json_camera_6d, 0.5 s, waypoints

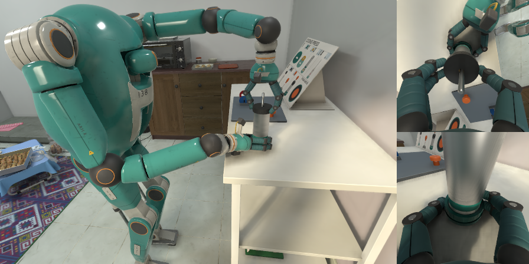R 226 27 781, 80 -6 59, 59 24 -77, 63, tips 0 -40 146, 12 37 147, -12 43 147. L 216 -87 718, 7 88 46, -83 -21 52, 54, tips 0 34 145, 12 -37 146, -12 -37 146. Base. Camera 1205, -7 -88 -47
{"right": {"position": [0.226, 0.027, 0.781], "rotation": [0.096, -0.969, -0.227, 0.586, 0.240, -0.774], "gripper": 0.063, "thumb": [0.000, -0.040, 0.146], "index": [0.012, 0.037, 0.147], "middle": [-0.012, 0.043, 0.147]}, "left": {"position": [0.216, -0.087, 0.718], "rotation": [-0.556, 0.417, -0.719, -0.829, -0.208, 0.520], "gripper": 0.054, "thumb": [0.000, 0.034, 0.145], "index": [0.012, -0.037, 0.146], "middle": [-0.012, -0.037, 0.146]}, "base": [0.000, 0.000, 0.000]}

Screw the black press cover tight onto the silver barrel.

{"right": {"position": [0.226, 0.027, 0.781], "rotation": [0.097, -0.969, -0.227, 0.588, 0.240, -0.773], "gripper": 0.048, "thumb": [0.000, -0.036, 0.145], "index": [0.012, 0.036, 0.147], "middle": [-0.012, 0.037, 0.146]}, "left": {"position": [0.219, -0.081, 0.723], "rotation": [-0.991, 0.001, 0.137, 0.121, -0.468, 0.876], "gripper": 0.039, "thumb": [0.000, -0.002, 0.131], "index": [0.012, -0.006, 0.139], "middle": [-0.012, -0.006, 0.138]}, "base": [0.000, 0.000, 0.000]}
